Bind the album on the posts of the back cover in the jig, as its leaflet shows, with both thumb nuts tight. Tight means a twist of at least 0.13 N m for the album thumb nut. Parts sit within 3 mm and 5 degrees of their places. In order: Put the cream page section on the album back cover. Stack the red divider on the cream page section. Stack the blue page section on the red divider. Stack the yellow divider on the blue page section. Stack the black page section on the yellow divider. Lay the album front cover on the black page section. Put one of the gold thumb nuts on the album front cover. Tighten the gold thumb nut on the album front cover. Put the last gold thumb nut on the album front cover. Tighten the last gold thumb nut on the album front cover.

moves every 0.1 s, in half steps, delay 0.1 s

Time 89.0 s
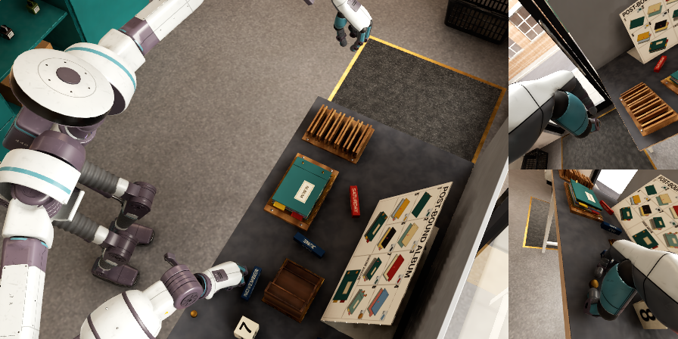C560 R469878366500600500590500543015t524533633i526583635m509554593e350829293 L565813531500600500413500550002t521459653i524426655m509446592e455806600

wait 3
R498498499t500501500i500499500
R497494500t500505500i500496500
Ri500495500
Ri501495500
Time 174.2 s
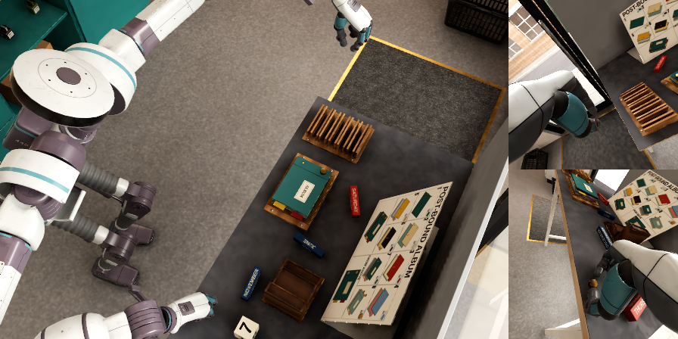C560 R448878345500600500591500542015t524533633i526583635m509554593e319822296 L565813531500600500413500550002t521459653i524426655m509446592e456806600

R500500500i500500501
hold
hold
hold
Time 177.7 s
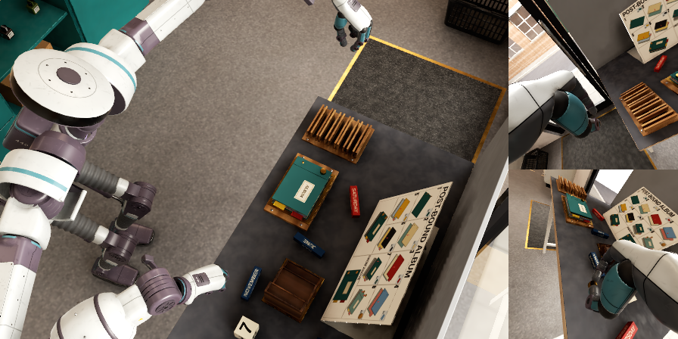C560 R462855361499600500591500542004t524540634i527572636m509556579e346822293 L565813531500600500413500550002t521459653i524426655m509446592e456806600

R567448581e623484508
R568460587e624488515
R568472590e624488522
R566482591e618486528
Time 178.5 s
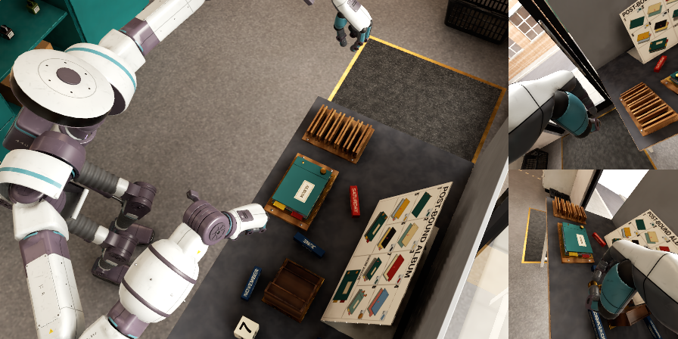C560 R489843398499600500591501542004t524540634i527572636m509556579e397817304 L565813531500600500413500550002t521459653i524426655m509446592e456806600

R563514596
R563516596500500497500
R561522595e593504561
R563522596e587500564
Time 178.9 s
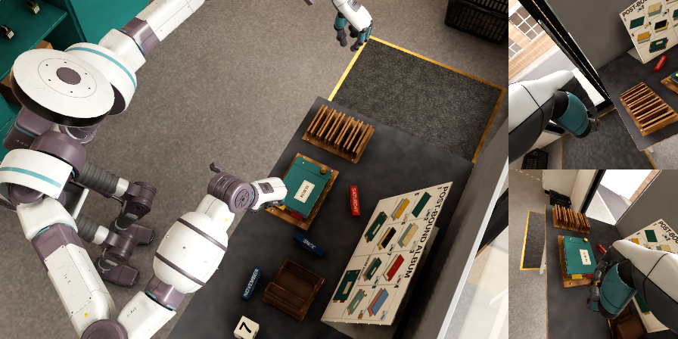C560 R503846418499600500591501542004t524540634i527572636m509556579e417816316 L565813531500600500413500550002t521459653i524426655m509446592e456806600

R563522596e585500570
R563522596e582502576
R562526593e575504575
R564526592
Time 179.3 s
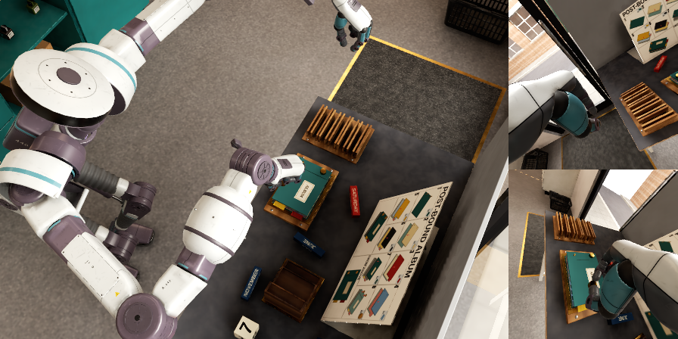C560 R515850438499600500591501542004t524540634i527572636m509556579e435816332 L565813531500600500413500550002t521459653i524426655m509446592e456806600

R566532586
R564538576
R545544549
R523546522e514520520
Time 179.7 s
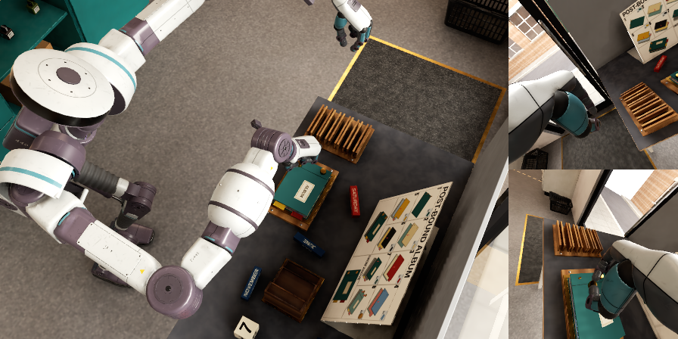C560 R528857455499600500591501542004t524540634i527572636m509556579e446820347 L565813531500600500413500550002t521459653i524426655m509446592e456806600

R507530504
hold
hold
hold
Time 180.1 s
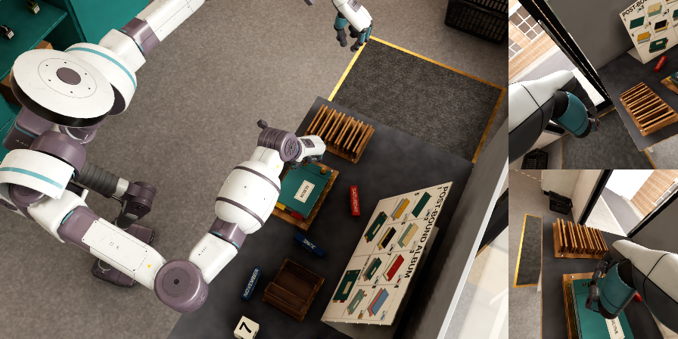C560 R530861456500600500591500542004t524540634i527572636m509556579e447821348 L565812531500600500413500550002t521459653i524426655m509446592e456806600

hold
hold
R499502502
R498502506
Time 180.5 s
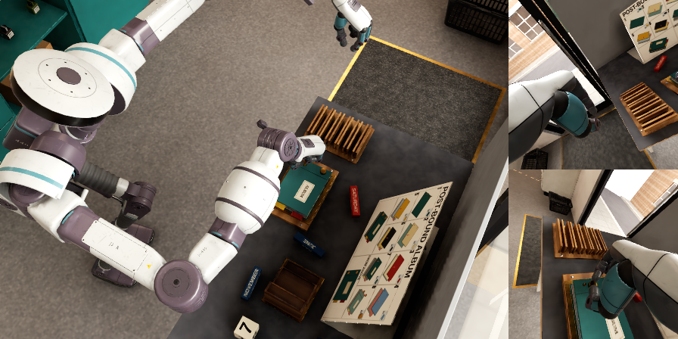C560 R530862457500600500591500542004t524540634i527572636m509556579e447821348 L565813531500600500413500550002t521459653i524426655m509446592e456806600

R495504509
R497504510
R497504510
R497504510
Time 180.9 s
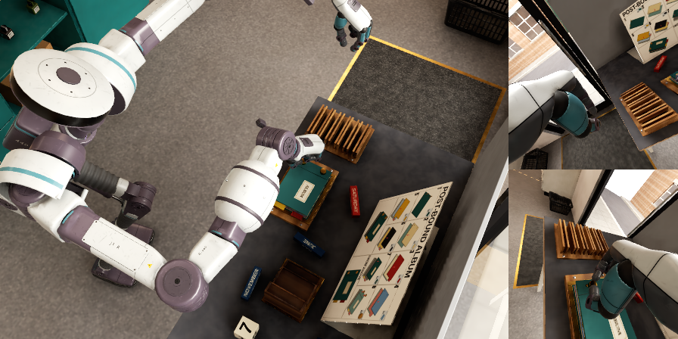C560 R529862459500600500591500542004t524540634i527572636m509556579e447822349 L565813531500600500413500550002t521459653i524426655m509446592e456806600

R498506509
R502510504
R503510500
R504508498
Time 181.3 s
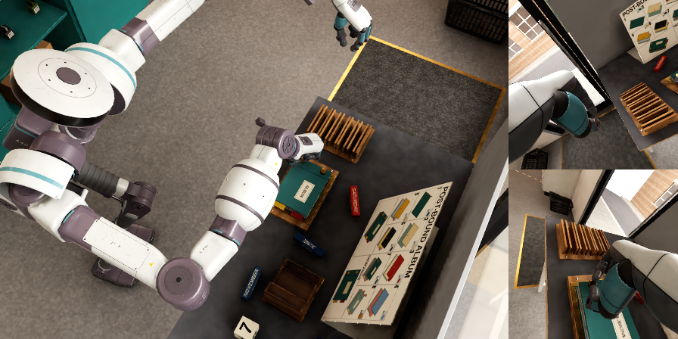C560 R529864460500600500591500542004t524540634i527572636m509556579e448823349 L565813531500600500413500550002t521459653i524426655m509446592e456806600

R504506498
R503506500
R500498500
hold
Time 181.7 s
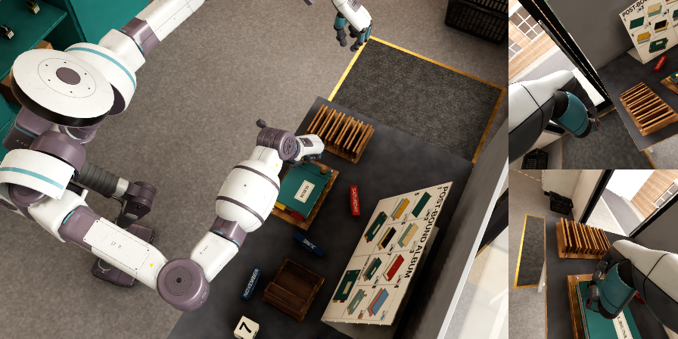C560 R529865459500600500591500542004t524540634i527572636m509556579e448823349 L565812531500600500413500550002t521459653i524426655m509446592e456806600

hold
hold
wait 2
R500498500500502500500
R498502499500508500500
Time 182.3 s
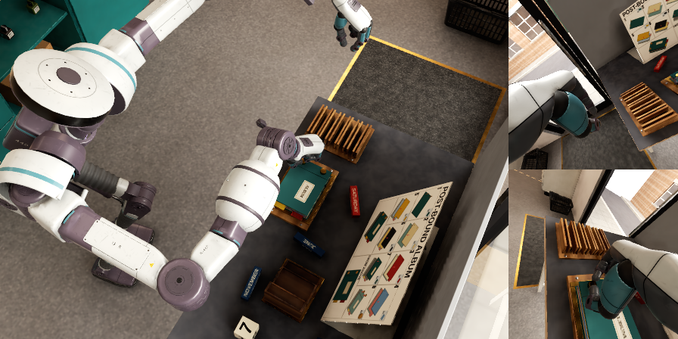C560 R529864459500600500591500542004t524540634i527572636m509556579e448823349 L565813531500600500413500550002t521459653i524426655m509446592e456806600

R497504500500518500500t501505497i501496498
R497504500500526500500t500504498i500497499m500500501
R497504500497532500500m500499503
R497502500497536500500
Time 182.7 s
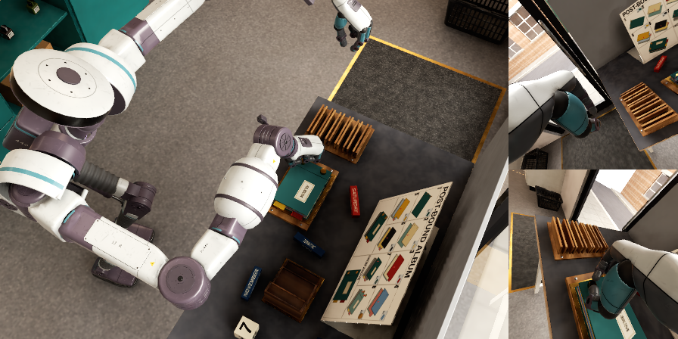C560 R529865459500600500597500526003t524540634i527572636m509555580e449822351 L565813531500600500413500550002t521459653i524426655m509446592e456806600

R499502502500538500500t501505498i501495498
R499502502500538500500m500500499
R497502500497534500500t501506497i501494497m500501498
R499502502497520500500
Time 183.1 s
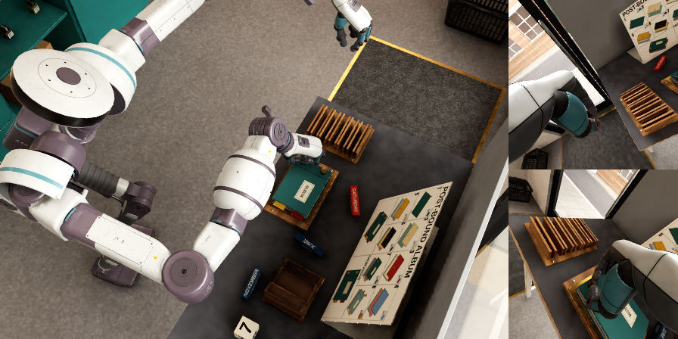C560 R529865459500600500600500500003t524540634i527572636m509555581e451822355 L565813531500600500413500550002t521459653i524426655m509446592e456806600

Rt501507497i501493497m500501498
hold
hold
R500502500500490500500t501505498i501496498
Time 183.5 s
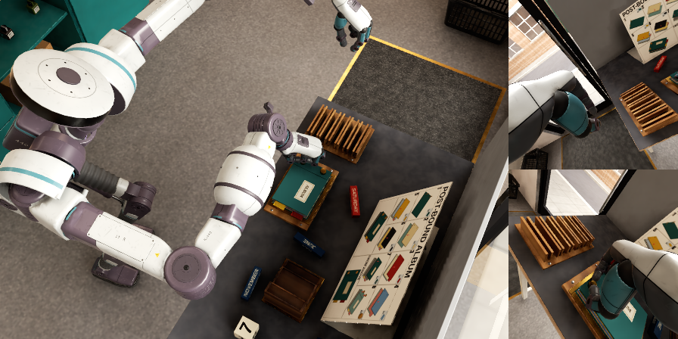C560 R529865459500600500600500497004t524540634i527572636m509556579e452821356 L565813531500600500413500550002t521459653i524426655m509446592e456806600

R500502500500480500500t500501500i500499500
R502502501500470500500t500499500i500501500m500500501e489502480
R502502501500460500500
R502502501502442501500t500498500i500501500e484508473
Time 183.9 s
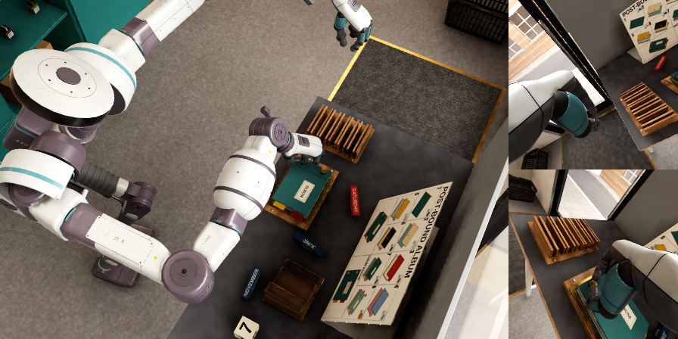C560 R529865460500600499599500517005t524539634i527573636m509556579e450822353 L565813531500600500413500550002t521459653i524426655m509446592e456806600

R503502500502426501500t500498500i500502500e481502467
R503500500503418500500t500496500i499504500
R503500500503420500500i499504500
R502500501503420503500t500499500i499504500m500499506e502530504
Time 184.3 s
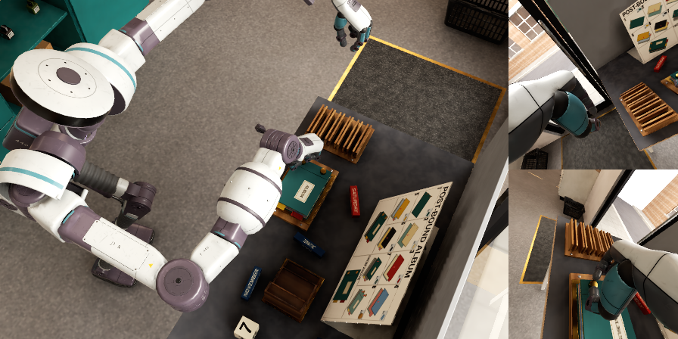C560 R529865460500600499576501565010t524536634i526577636m509556580e447824348 L565813531500600500413500550002t521459653i524426655m509446592e456806600

R502498504503420503500t501501500m500500507
R500500503503420503500t500502500i500501499m500500507
R500500503502416501500m500500506e527558552
R499500504502408501500t500501500m500499506e536566578
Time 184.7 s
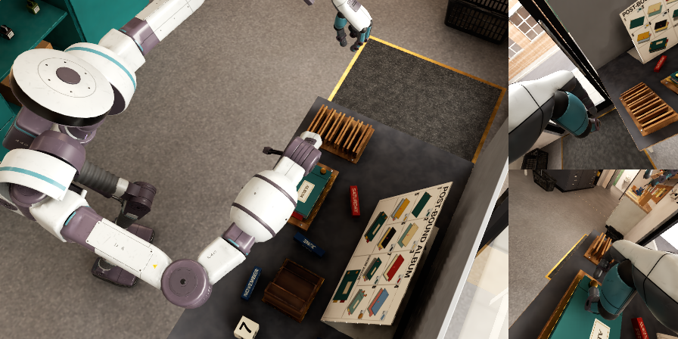C560 R529865460501600499527501596009t524537634i526579635m509555588e450832355 L565813531500600500413500550002t521459653i524426655m509446592e456806600

R499502504503420503500
R499500504500456503500
R499500502499486502500
hold
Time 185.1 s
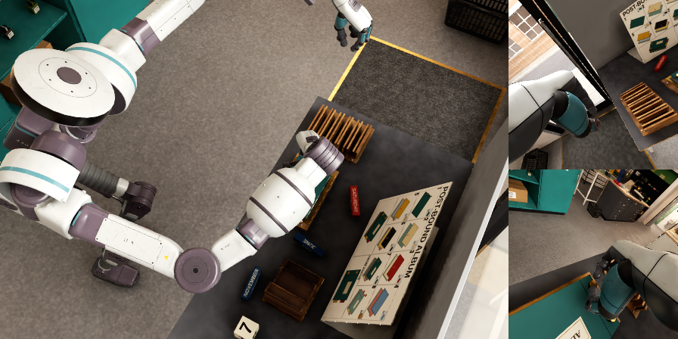C560 R529865461500600500491500600009t524538634i526579635m509555592e454838364 L565813531500600500413500550002t521459653i524426655m509446592e456806600

hold
R501500498499504502500t500503500i500497500
R503500500499506502500t500505500i500495500
R500500500500508500500
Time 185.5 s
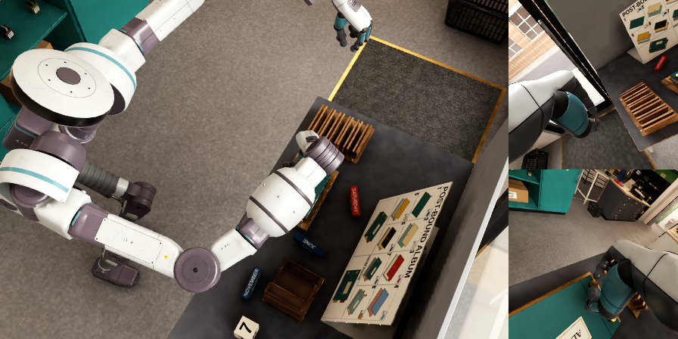C560 R529865461500600500493500600005t524540634i526576635m509555592e454838364 L565813531500600500413500550002t521459653i524426655m509446592e456806600

R500500500500510500500t500499499i500495500
R500500500500518500500t500498499i500495500
R500500500500530500500i500498500
R500502497498554499500t501503499i501498499
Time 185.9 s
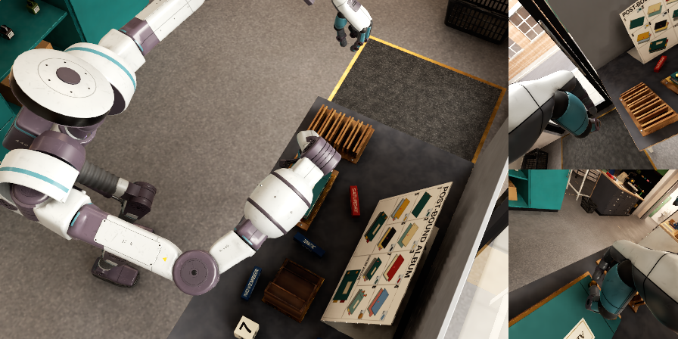C560 R529865461499600500507500600004t524539633i527572636m509555592e453838361 L565813531500600500413500550002t521459653i524426655m509446592e456806600

R501502496498574499500t501504499i501498498m500500497e471484441
R500500494501584498500t501506499m500499496
R500500494501584498500i500497499m500500496e477488459
R498500496500584497500m500500496
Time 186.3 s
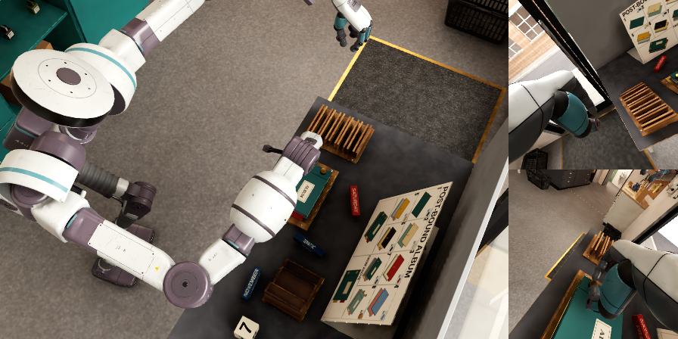C560 R529865460499600500558501581003t524540633i527573635m509554589e448835351 L565812531500600500413500550002t521459653i524426655m509446592e456806600

R497502497500586497500t501505498i500495498m500500497
R497502497498586499500t501506498i501494498m500500497
R497502497498590499500
R497502500498596499500t502507497i501493497m500501497
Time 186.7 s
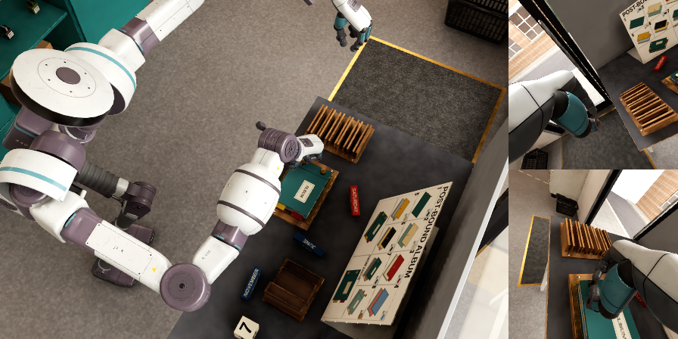C560 R529865459499600500595501532003t523540634i527572636m509555585e449831352 L565813531500600500413500550002t521459653i524426655m509446592e456806600

R496502502498600499500
R496502502496602499500t502508496i501492496m500500497e540480574
R495502503494602500500e542454583
R493500505494602500500t503509496m500500497e539408589
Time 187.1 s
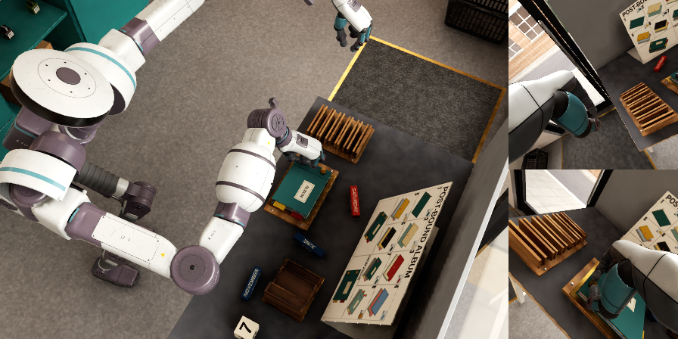C560 R528865459500600502592501462003t523540633i527572635m509555581e456827365 L565813531500600500413500550002t521459653i524426655m509446592e456806600

R493500505496604502500e533374597
R495500506496604502500e525366609
R495498506494604500500e516376617
R496498507494604500500e513424611
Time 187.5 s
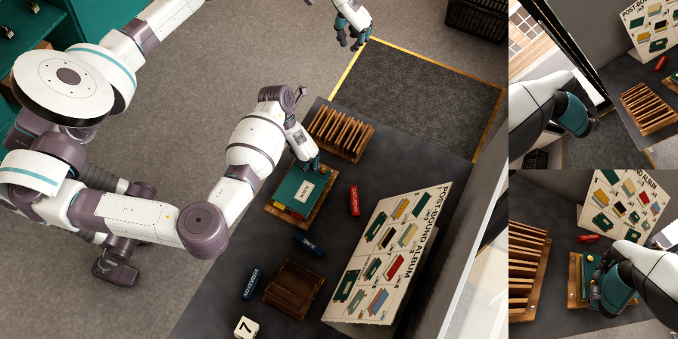C560 R528866459500600501542501409003t523541633i527573635m509555579e461802385 L565813531500600500413500550002t521459653i524426655m509446592e456806600

R496498507497604500500e514464604 Le500498500
R498498506499602502500e507468599
R499498507499572502500e501468572
R498496506499534502500
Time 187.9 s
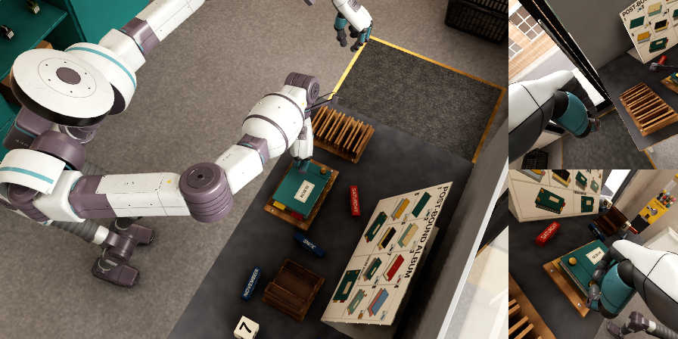C560 R528866460501600500477500403003t524541633i527573636m509555579e462795403 L565813531500600500413500550002t521459653i524426655m509446592e456807600

R499496504499508502500
hold
R500500500500500500500
hold
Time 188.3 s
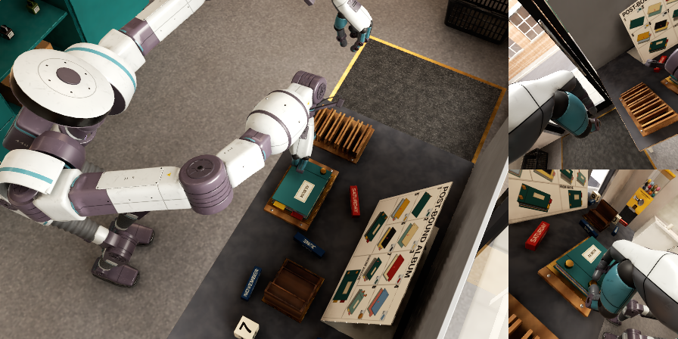C560 R528866460500600500473500404003t525541633i527573636m509555579e462795404 L565813531500600500413500550002t521459653i524426655m509446592e456806600

hold
hold
hold
R499498502500490500500t500504498i501495498
R499498502500478500500t500499500i500499500e502504489
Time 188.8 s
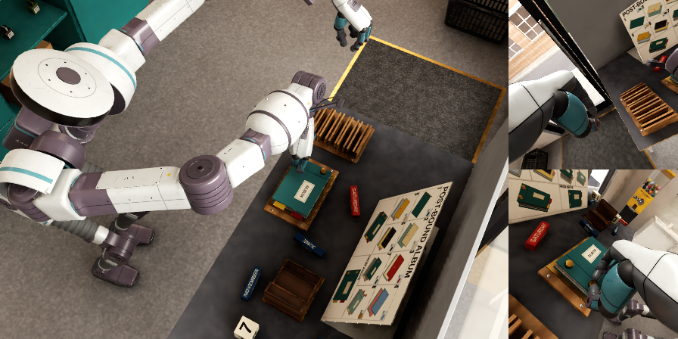C560 R528865460500600500476500403003t525541634i527573636m509555579e462795403 L565813531500600500413500550002t521459653i524426655m509446592e456806600

R499498502500468500500i500501500
R499500502500458500500e499506470
R501500498500432500500t500498500i500502500e493502444
R503502497500404500500t500498500
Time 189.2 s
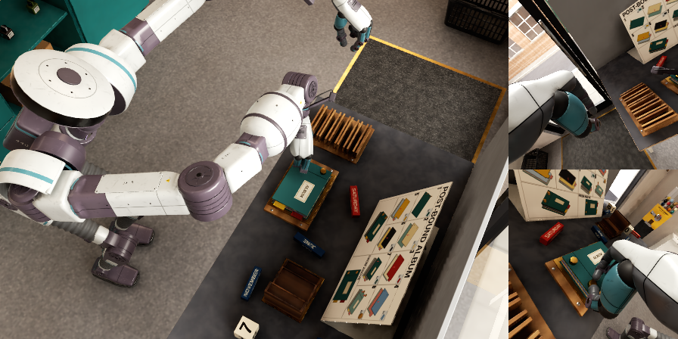C560 R528865460500600500508500400005t525540633i526575636m509555579e461795396 L565813531500600500413500550002t521459653i524426655m509446592e456806600

R502502494500390500500t500496500i499504499
R501500496501386498500t500498500m500500502
R504500495503386500500m500499505e463490386
R505500497503388500500m500499508
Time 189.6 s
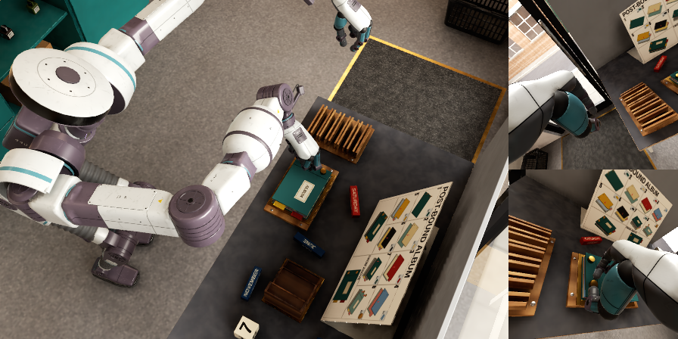C560 R528865460499600499578500437009t524537633i526579636m509555582e456792376 L565813531500600500413500550002t521459653i524426655m509446592e456806600

R505500497503390500500m500499509e457514387
R504500498504392501500i500499500m500500507e457520394
R503500497506400500500m500500504
R503502497506410500500m500501502
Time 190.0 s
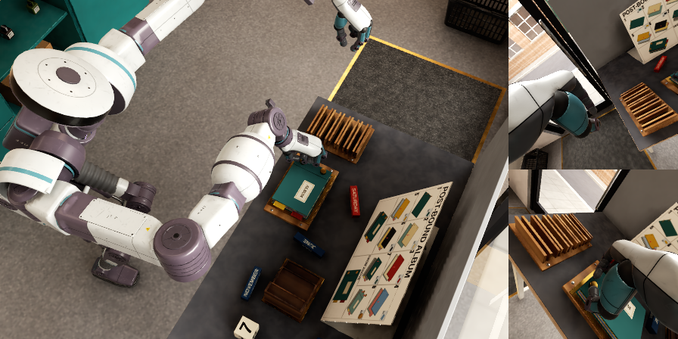C560 R529865460500600498600500508009t524537633i526579636m509554591e448796357 L565812531500600500413500550002t521459653i524426655m509446592e456806600

R504502498504416501500m500500502e478538446 Le500502500
R504500501504422501500
R503500503504426501500
R503502500504430501500
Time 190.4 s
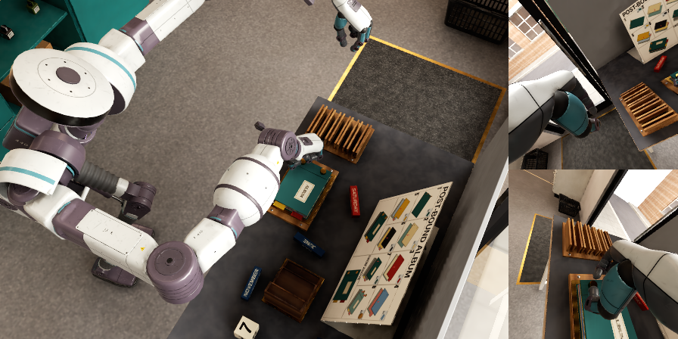C560 R529865460501600498579500561008t524537633i526579636m509554593e446803349 L565813531500600500413500550002t521459653i524426655m509446592e456806600

R503502500503430503500
R503502503503430503500e518582513
R500502506503428503500e526612531
R500506506502422504500e534634556
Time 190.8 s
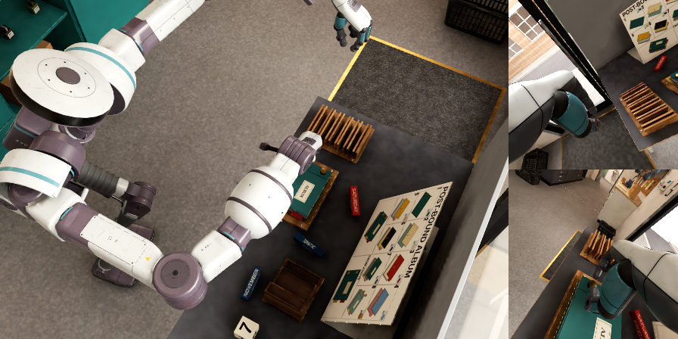C560 R529865460502600499540500592008t524537633i526579636m509554593e448820351 L565813531500600500413500550002t521459653i524426655m509446592e456806600

R500504503502412504500e539624581
R497506503502424504500e536582581
R497502503500458503500
R497500503497486503500
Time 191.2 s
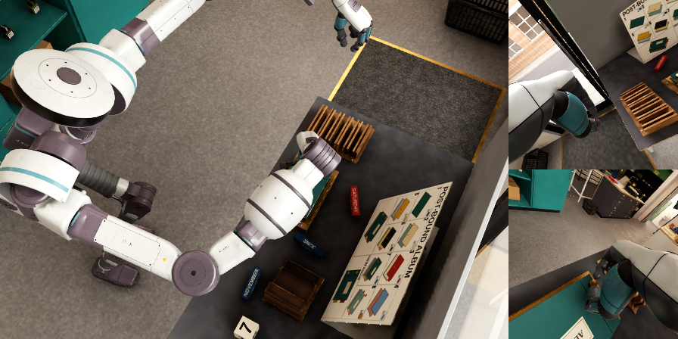C560 R530866461501600501492499600008t524537633i526579636m509554593e454838363 L565813531500600500413500550002t521459653i524426655m509446592e456807600

hold
hold
R503500500499504502500t500503500i501497500
R502500501500506500500t500505500i501495500
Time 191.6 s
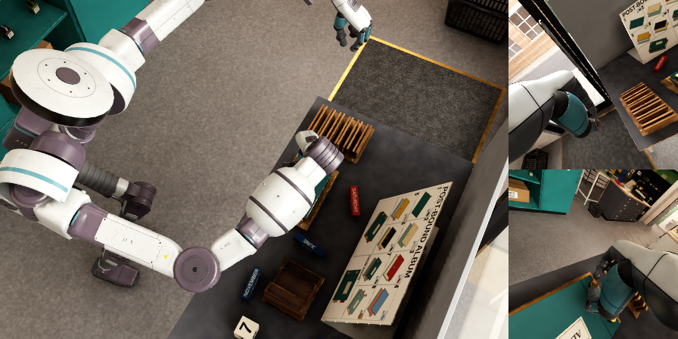C560 R529865461500600500492500600008t524538633i526578636m509554593e455837364 L565813531500600500413500550002t521459653i524426655m509446592e456807600

R500500500500508500500i501495500
R498500499500510500500t499499500i500495500
R499500502500518500500t500498500i500495500
R500502500500530500500t500501499i500499499
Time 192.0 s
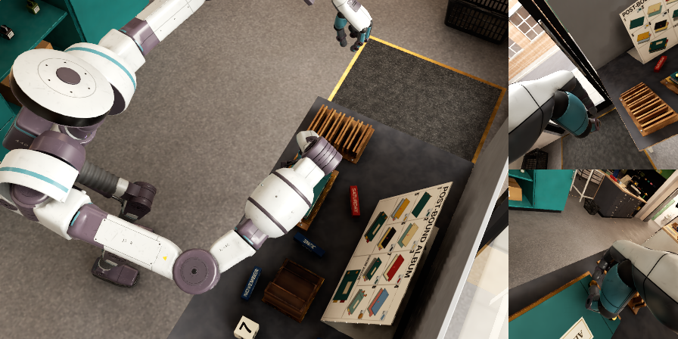C560 R529865461500600500500500600004t524539634i527572636m509554593e454837362 L565813531500600500413500550002t521459653i524426655m509446592e456807600

R500502497500552500500t501505498i500498498m500500498
R501502496500572500500m500500496
R501500496500582500500t501506498i500497499e473478448
R498500496500584497500i501496498m500500496e477480456
